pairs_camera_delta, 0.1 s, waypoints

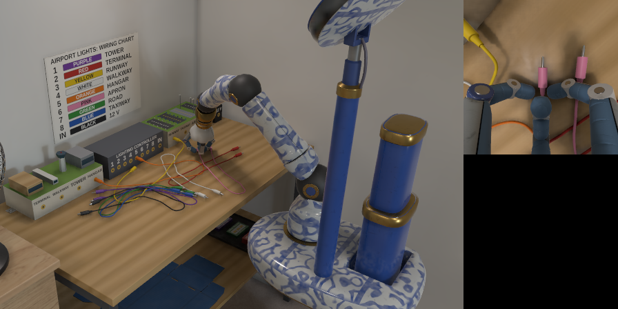R -124 -3 2059, -16 71 69, 93 35 -15, 21, tips 0 -17 132, 16 9 133, 18 -10 96. Base. Camera 960, 4 -89 -46

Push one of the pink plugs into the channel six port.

position x=+0 y=+0 z=+0 rotation rx=+0.1 ry=-0.6 rz=-0.2 grip=-1 thumb thumb_x=+0 thumb_y=+0 thumb_z=+0 index index_x=+0 index_y=+0 index_z=+0 middle middle_x=-1 middle_y=+0 middle_z=+0 | base forward=+0 left=+0 turn_left=+0.0
